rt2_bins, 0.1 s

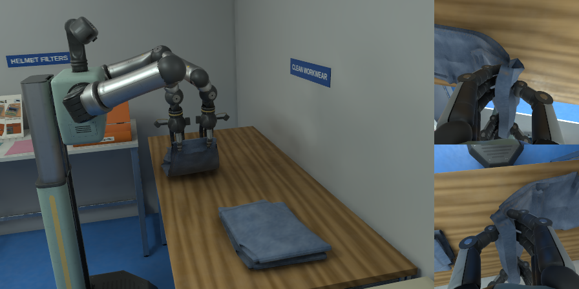R 422 -37 1003, 3 12 -99, 2 99 12, 11, tips 0 -13 143, 23 9 145, 0 16 147, -23 12 146. L 552 -34 1004, -4 13 -99, -2 -99 -13, 11, tips 0 10 142, 23 -13 145, 0 -19 146, -23 -14 145. Base. Camera 255 -1683 1558, 19 93 -32, 98 -22 -5

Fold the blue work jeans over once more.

0 128 120 137 126 128 128 255 128 128 128 128 128 128 128 128 128 128 128 128 128 120 138 126 127 128 255 128 128 128 128 129 128 128 128 128 128 128 128 128 128 128
